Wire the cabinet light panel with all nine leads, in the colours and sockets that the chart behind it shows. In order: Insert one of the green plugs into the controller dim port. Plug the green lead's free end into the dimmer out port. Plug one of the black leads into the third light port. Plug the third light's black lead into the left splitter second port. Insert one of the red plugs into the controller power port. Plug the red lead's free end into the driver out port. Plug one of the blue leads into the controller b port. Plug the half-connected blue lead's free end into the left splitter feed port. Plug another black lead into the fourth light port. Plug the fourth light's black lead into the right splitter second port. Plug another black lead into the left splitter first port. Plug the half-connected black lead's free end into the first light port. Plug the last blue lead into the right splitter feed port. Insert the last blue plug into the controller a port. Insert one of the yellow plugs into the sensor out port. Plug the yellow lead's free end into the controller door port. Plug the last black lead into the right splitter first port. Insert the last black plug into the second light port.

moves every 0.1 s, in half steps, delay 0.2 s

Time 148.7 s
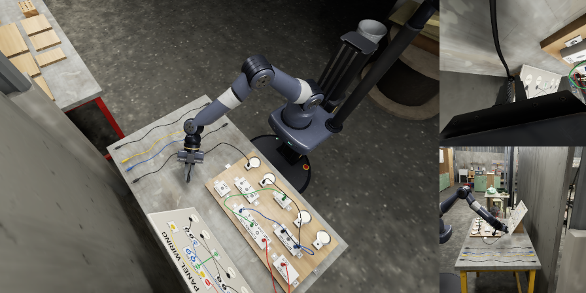C560 R470732338490565425599516501011e537638405

R558442504528462537500
R563454506530460536500
R570464506530460536500
R573474507528462537500
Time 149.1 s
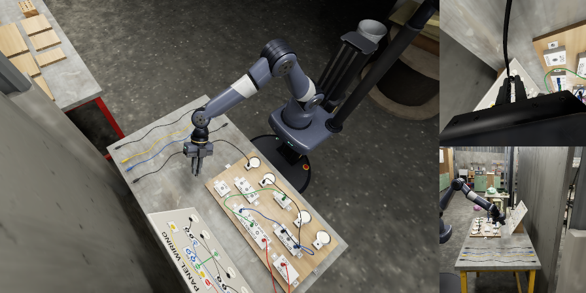C560 R479716338490576435588538530011e552624405

R575484506529462539500
R575490506529462539500
R575494506528460537500
R575496506530460536500
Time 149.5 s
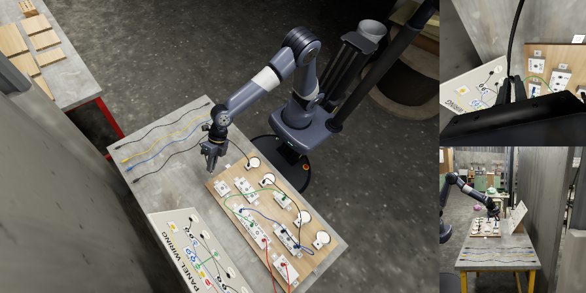C560 R494710339484585449561549562011e567614406

R575500506530462536500
R579504506529462539500
R577510507528462537500
R577514507527462535500
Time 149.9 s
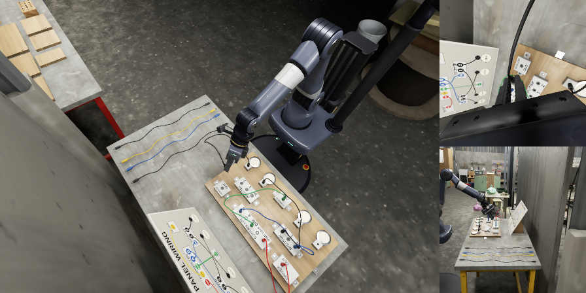C560 R510709340472588462525545586011e582608408

R570520506525468532500
R561530507524470530500
R543542503519474526500
R526552501517476522500
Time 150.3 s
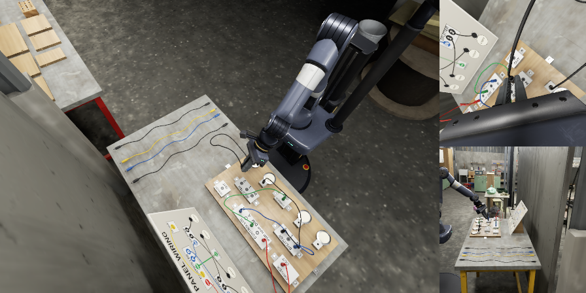C560 R529712341456585471485525596011e591606410

R510556497514480520500
R494558494513482518500
R483558491511486515500
R477552488506490510500
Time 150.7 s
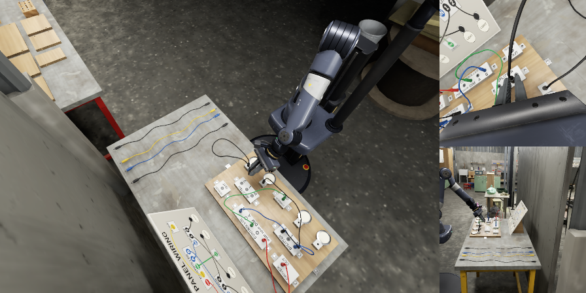C560 R536723341446580473465508593011e591608402

R476538490
R480528493501498502500
R488516495
R495506498
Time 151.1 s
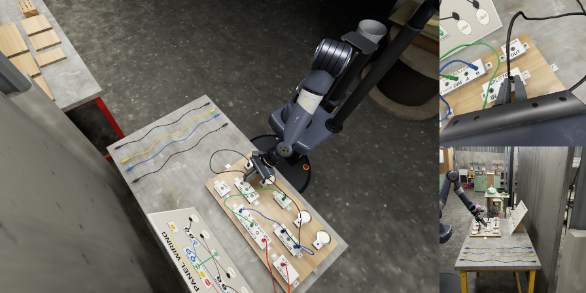C560 R531734339443577473458500591011e584614390

R497502502
hold
hold
hold
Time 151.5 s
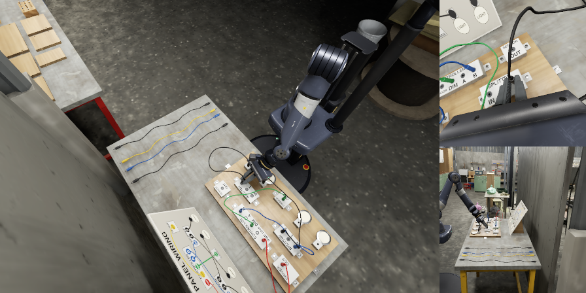C560 R530737338442577473457500590011e582616388

hold
hold
hold
hold
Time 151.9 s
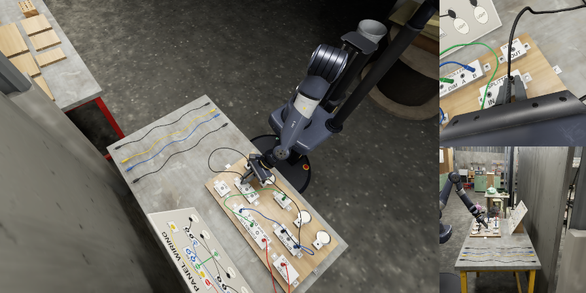C560 R530737338442577473457500590011e582616388

hold
hold
hold
hold
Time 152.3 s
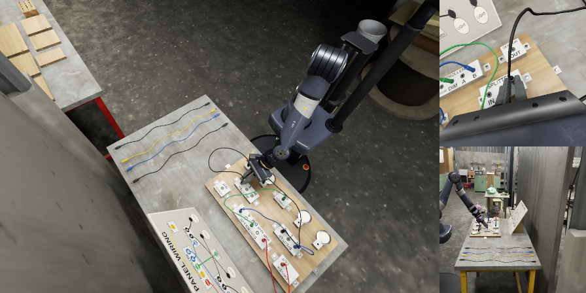C560 R530737338442577473457500590011e582616388

R499502503
R499506503
R499510503
R499510503
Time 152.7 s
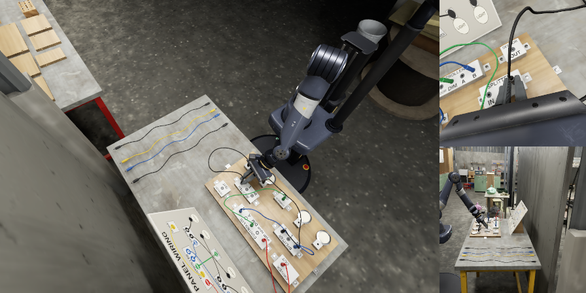C560 R529737338442577473457500590011e582616388

R499510503
R499514503
R499520503
R498524501
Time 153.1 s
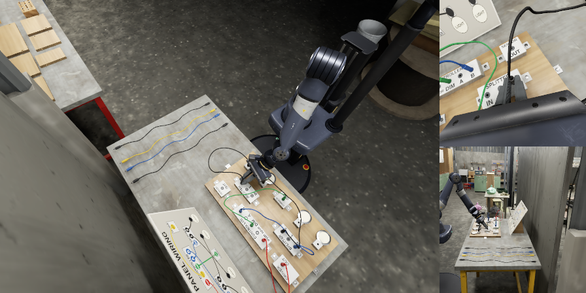C560 R529739338442577473457500590011e581617386

R496528500
R496528500
R496524500
R496522500
